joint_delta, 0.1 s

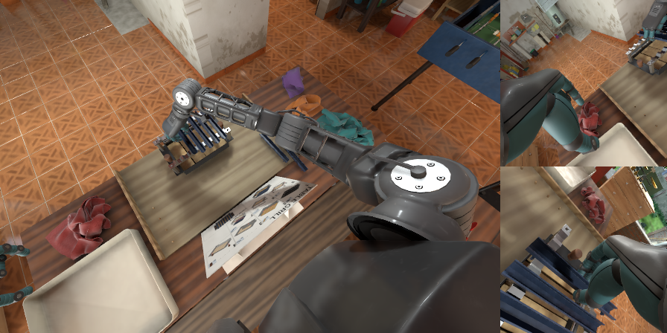R joints 47 22 -38 65 61 -70 -64, 667 -170 1018, 22 -15 -96, 21 97 -11, 18, tips 15 30 124, 24 63 125, 6 63 125, -10 42 56. L joints 33 52 -11 122 62 -93 15, 501 286 1255, 0 0 -100, -93 37 0, 40, tips 15 -9 124, 15 -84 125, 7 -43 74, -10 -40 66. Torso joints 600. Base. Head -50 68. Camera 197 -44 1659, 24 -29 -93, -77 -64 0

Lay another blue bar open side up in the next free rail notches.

R484506506515500521494485t502521493i498489497m499490496r500500500 L501500500500500500500499t500500500i499500500m500500500r500500499 B500500500
